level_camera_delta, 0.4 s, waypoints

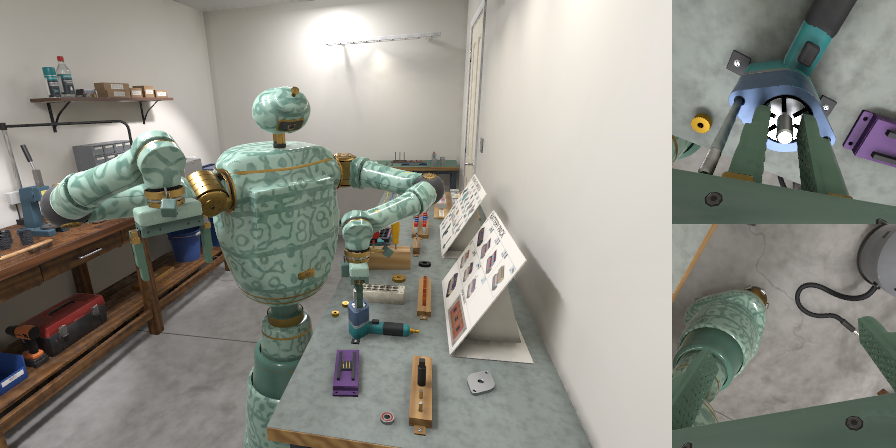R -319 288 708, 0 100 0, -78 0 -63, 110. L 40 519 966, -1 100 -1, 3 -1 -100, 22. Base. Camera 613, -1 29 96, 100 4 0

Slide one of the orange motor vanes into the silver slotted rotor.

R500500500 L501464500500500500499 B500500500
